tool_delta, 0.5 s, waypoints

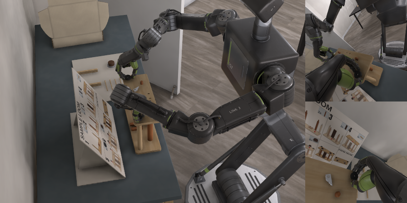R -113 1207 1468, 0 100 -1, -100 0 7, 22, tips 13 27 124, 24 65 125, 6 65 125, -10 41 58, -22 41 53. L -58 1207 1217, -1 100 0, -41 0 -91, 21, tips 17 -28 124, 25 -63 125, 6 -66 125, -10 -41 57, -22 -41 52. Base. Camera 1410, 0 68 73, 100 0 0

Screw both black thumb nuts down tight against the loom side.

R500501501500499500508t502496500i500505500m500504500r500500504l500500503 L500500501500500500510t498504500i500493500m500496500r500501506l500501504 B500500500
